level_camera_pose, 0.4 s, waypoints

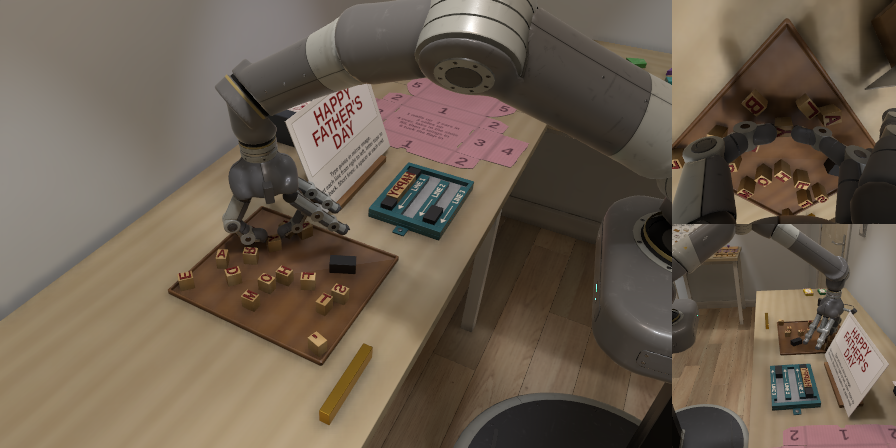R -111 667 792, 6 100 1, 96 -6 26, 17, tips 0 -21 158, 30 124 157, 0 19 161, -30 122 160. Camera 697, 0 63 78, 100 0 0
R472667448506600501596494526017t500500500i500500500m500500500r500500500

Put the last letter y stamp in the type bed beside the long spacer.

R472667448506600501596494526002t500501498i500489509m500495498r500494504
